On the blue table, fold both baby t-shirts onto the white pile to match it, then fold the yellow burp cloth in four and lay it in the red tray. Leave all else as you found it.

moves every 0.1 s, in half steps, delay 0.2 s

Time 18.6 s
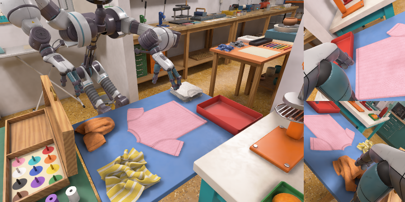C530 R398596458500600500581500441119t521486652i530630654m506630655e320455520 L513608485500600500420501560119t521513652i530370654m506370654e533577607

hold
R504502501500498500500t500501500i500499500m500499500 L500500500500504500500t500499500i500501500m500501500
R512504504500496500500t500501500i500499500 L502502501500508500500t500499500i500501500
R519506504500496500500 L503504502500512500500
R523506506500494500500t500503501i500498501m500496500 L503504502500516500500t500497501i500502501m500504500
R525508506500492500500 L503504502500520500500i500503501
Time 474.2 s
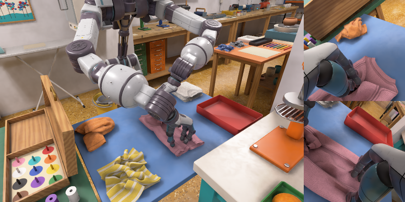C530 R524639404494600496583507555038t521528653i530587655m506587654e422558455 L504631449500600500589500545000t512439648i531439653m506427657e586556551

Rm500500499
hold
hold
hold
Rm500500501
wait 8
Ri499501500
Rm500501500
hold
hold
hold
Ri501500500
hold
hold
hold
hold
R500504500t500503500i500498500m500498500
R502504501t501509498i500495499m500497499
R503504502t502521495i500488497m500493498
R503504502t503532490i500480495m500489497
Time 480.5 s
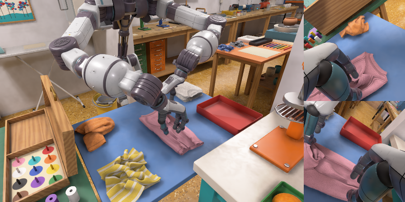C530 R516622406498600499587502548028t521534653i530582654m506582654e407553454 L514624456501600501585498553026t521465653i530419654m506419655e595551560

R448468515505528496500t500498500i500502500m500502500 L521476529498470506500i500498500m500498500
R445476520505530496500 L516480536498468506500t500503500i500497500m500497500
R443478521505528496500t500498500i500502500m500502500 L510480539498470506500
R445478522504528498500m500501500 L505480538498470506500
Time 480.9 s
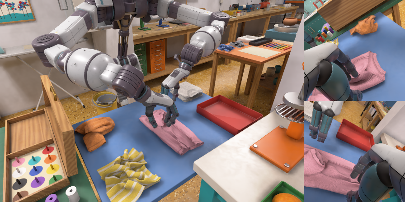C530 R505616408501600501594498533033t521531653i530584654m506585654e390549455 L519619462497600499573503568034t521469653i530415654m506415654e602548570

R447486524504526498500m500501500 L501484537498472506500t500501500i500499500m500499500
R451490524502522497500i500501500 L497486535497476505500
R458494522502520497500t500499500m500501500 L496490529498480503500
R466494517504516498500e450482519 L497492525499482504500e510504524
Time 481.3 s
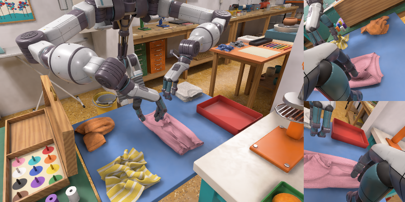C530 R493612413504600503599496513035t521530653i530586654m506586654e371546460 L520615469493600496557507582037t521470653i530413655m506413655e608547580

R475498512504510498500 L497494518500488503500
L499498509
R499502502500502500500
L501502498500500500500
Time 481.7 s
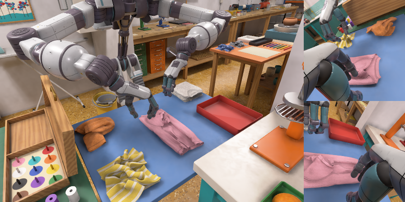C530 R487611417506600504600494503037t521529653i530587654m506587654e360543464 L519613474491599494547509588037t521471653i530413655m506413655e611548586

hold
hold
R495500507501504498500 L497500498499494502500
R493502517504510498500 L493500495500488503500
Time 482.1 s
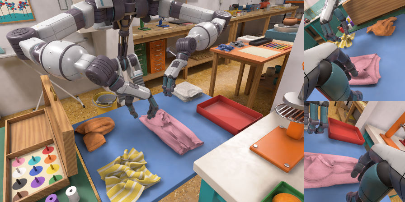C530 R487611417506600504600494503037t521529653i530587654m506587654e359543465 L519614474491599494547509588037t521471653i530413655m506413655e611548586

R490504525504516498500 L492502494499482504500
R491504530503520495500 L490502493499478504500
R489508534505522496500 L489506492499476504500
R489510536505524496500 L488504489499474504500
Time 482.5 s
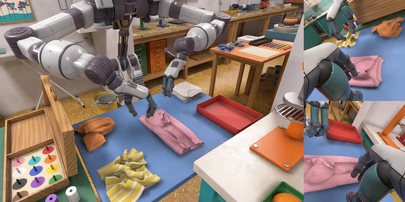C530 R486611420508600505600493494037t521529653i530587654m506587654e356542466 L518614473489599493538510592037t521471653i530413655m506413655e610550586

R491514537506526495500 L485510490498472506500
R491516540506528495500 L486510488498470506500
R493518541506530495500 L485514490498468506500e479544492
R496520541507530493500 L484514488498468506500e478542489
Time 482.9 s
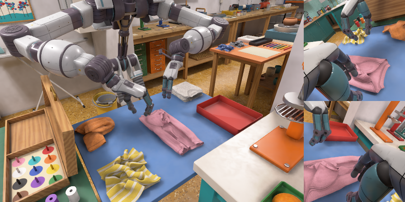C530 R484614428512599508596490475037t521529653i530587654m506587654e348541471 L515615471487599491518512598037t521471653i530413655m506413655e607558586

R497524539507530493500 L484518488498468506500e474548489
R498526538506530495500 L485518487498466506500e472550488
R500526534505530496500 L484520488498468506500
R503530534505528496500 L485524490498470503500
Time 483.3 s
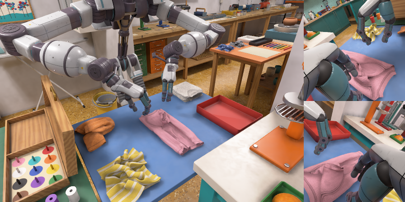C530 R483618437518598509588488454037t521529653i530587654m506587654e343540475 L512618468484598486494513599037t521471653i530413655m506413655e603568584

R506534533505526496500 L484530491499470504500
R508534530502526497500 L487532491499472504500
R509532526502524497500 L487532491499474504500
R508532523502522497500 L489530492499478502500e470532486
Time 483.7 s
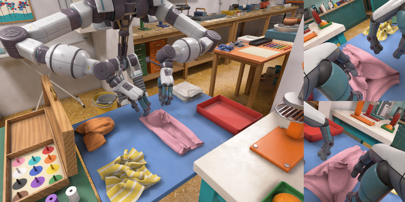C530 R484625444523597509576488437037t521529653i530587654m506587654e341544477 L509623465483597482471513595037t521471653i530413655m506413655e596578581

R508528520504518498500 L489526495499482502500
R507524515503512500500 L492520494499486502500
R504514508500506500500 L497512498499490502500
L500504500500496500500
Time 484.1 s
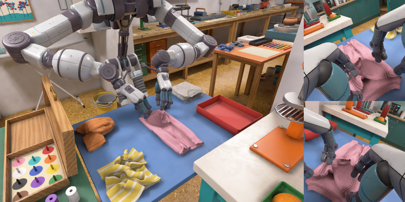C530 R486631449526596508566488426037t521529653i530587654m506587654e342550478 L507629464483596479457512589037t521471653i530413655m506413655e590586579

hold
R499500502500500500500
hold
R500502500 L500502500
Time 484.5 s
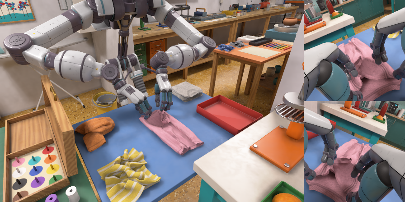C530 R486632450526596507565488425037t521529653i530587654m506587654e342552478 L506630464483596478454512588037t521471653i530413655m506413655e588588579

R500506500 L500506500
R500510500 L502510501
R498512499 L502514501
R498514499500502500500 L502516501
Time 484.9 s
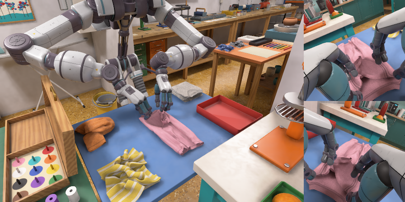C530 R486633450526596507565488425037t521529653i530587654m506587654e342552478 L506631464483596478454512588037t521471653i530413655m506413655e588588579

R497514500 L502514501500502500500
R498512499 L502512501
hold
hold
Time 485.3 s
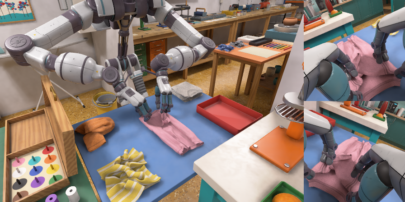C530 R485636450526596507564488424037t521529653i530587654m506587654e343554478 L507634464483596478455512588037t521471653i530413655m506413655e587589580

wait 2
R499502502
R502504501 L500502500
R502506501 L500504500
R502506501 L498506499
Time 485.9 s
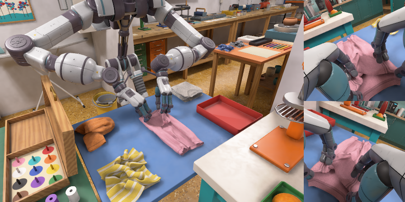C530 R485636450526596507564488424037t521529653i530587654m506587654e343554478 L507634464483596478455512588037t521471653i530413655m506413655e587589580

R500506500
R503506500 L500502500
R503506500 L500502500
R502506501 L500504500
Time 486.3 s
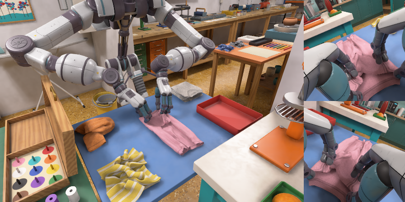C530 R486637450526596507564488424037t521529653i530587654m506587654e343555478 L507635464483596478455512588037t521471653i530413655m506413655e587590580

R500506500 L498504499
R500506500
R502506501 L498502499
R503508500 L501502498
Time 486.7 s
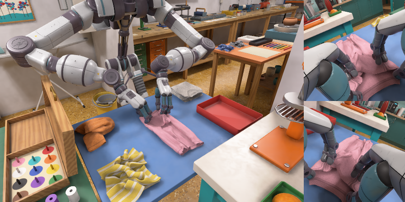C530 R486638450526596507564488424037t521529653i530587654m506587654e344555478 L507636464483596478455512588037t521471653i530413655m506413655e587590581

Rt501499501 L501502498
Rt501499501
R500508500m501500500
R500508500t501501500m500499500 Lt501499500i500502500m500502500
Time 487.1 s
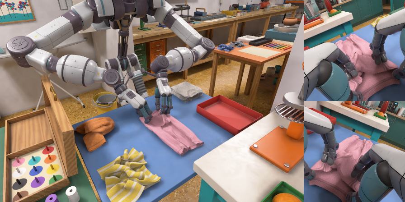C530 R486638450526596507564488424037t521529653i530587654m506587654e344556478 L506636464483596478455512588037t521471653i530413655m506413655e587590581

R501506498t501504500i500499500 L502502497t501494499i500504499m500502499
R503506495t502514497i500492499m500496499 L502504494t502485497i500509498m500505499
Rt503526493i500484496m500492497 L502504494t502474493i500516496m500508497
R503506495t503533488i500479493m500488496 L502502494t503470490i500520494m500511497
R503504495t502525490i500483494m500489497 L502502494t502476491i500516495m500510497
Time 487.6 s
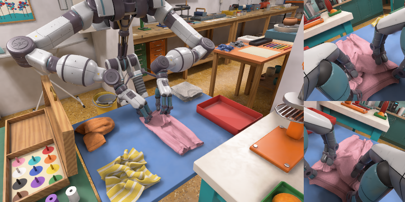C530 R486639450526596507564488424031t522533653i530585654m506586654e344556478 L507636463483596478455512588028t522465652i530417654m506415654e587590580

R503502495t501515495m500492499 L501502496i500511496m501508498
R503502495t501515494i499488496m500494499 L501502496t501487495
R505504496t501516494i499487496m500494499 L502502494t502488496i499512497m500504500
R505506496i499485496m501493499 L502504494t502489497
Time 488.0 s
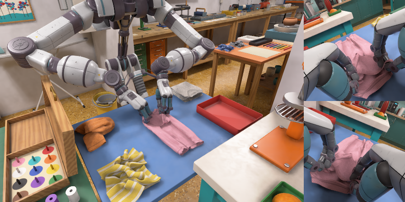C530 R487639449526596507564488424000t524554647i530572651m506576651e345556478 L507637462483596478455512588000t523446647i530429651m506426651e586590580

R503506495 L502504494t502488496i499513496m500504500
R503506495t502518493i500483495m501494499 L502504494t502489496i499513496m500503500
R505506496t502519492i500483494m500494499 L503504492
R505506496t502521491i499482493m500493498 L505506493m500503500
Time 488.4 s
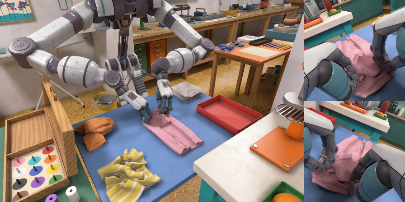C530 R488639448526596506564488424000t523554648i530572653m506571651e346557477 L507637461483596478455512588000t522445648i530429653m506430651e586590580

R503506495t502522490i499481492 L505506493t503484494i500516494m500504500
R503506495t502523490m500494498 L503506495t504480491i500518492m500505499
R503506495m500494498 L505506493t504478490i499519492m500505498
R505508493i499480492 L505506493m501506498
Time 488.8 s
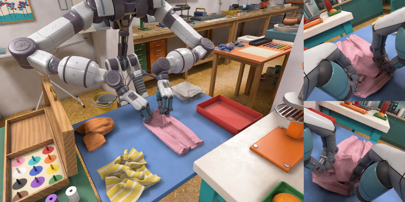C530 R489639447526596506564487424000t523553649i529572653m506569651e346557477 L508637460483596478455512588000t521445649i530430653m506432651e586590579

R505506493m501493498 L505506493t504478490
Rt502523489 Li500518492
Lt505477489
R501508498t502524489 Li500519492
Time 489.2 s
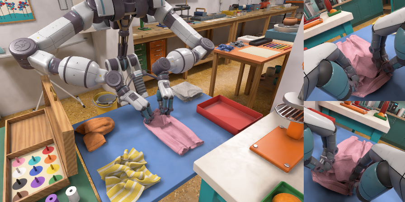C530 R490639447526596506564488424000t524553650i531572653m506568651e347558477 L508637459483596478455512588000t520445649i529432653m506433651e586590579

hold
Ri498479492 Lm500507498
Lt505476489
Rm500493498
Rt502526489i499479491 L501508498
Rt502526488 Li501520492
Ri500478491m500493497
R500502497503500500500t502526488m500492497 L502500497502500501500t505475488i500519491m501507497
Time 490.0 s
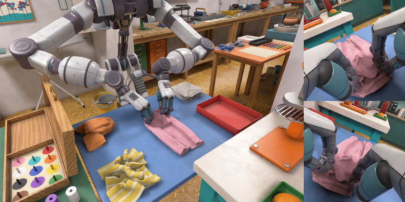C530 R490639446526596506564487424000t523553650i529571654m506568652e347558477 L508637459483596478455512588000t520445650i528432653m505433652e586590579

R502492494504500501500 L505492496m501508497
R504482491t502527488 L507484493502500501500
R505474489503498502500t502526488 L507476493503500502500i495514493
R507468490t501519492i495484494m501494498 L507468490
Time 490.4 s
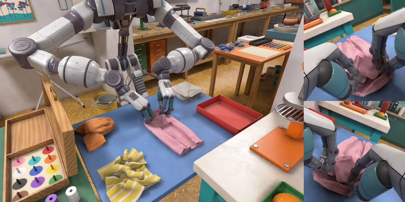C530 R490638446526596508564489424000t524553650i534570654m505568653e347557476 L509635458483596479455512588000t521444649i534437652m506433652e586590578

R508464489503498502500t500513495i496488495m501495498 L508466489503500502500e509476484
R510464485505498503500t500509497i497490496m501497499 L512466484503500502500i499518492
R512464479505498503500 L514466480505502503500
R516466477508498503500 L516466477507502505500
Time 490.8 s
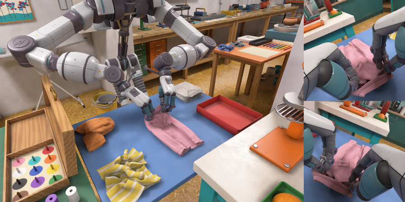C530 R491631443524596510565491425000t522553651i531571654m506568653e348554475 L511629456482596481455509589000t520444649i528435653m506433652e587586576

R518464474509498504500m500496499 L520464472508502506500t507475488m501509496
R521468471508498506500e529484476 L521466471510502507500i503519491
R523470467508498506500 L523470467509504504500
R523476465508496506500 L523476467509504504500i502519491e503468478
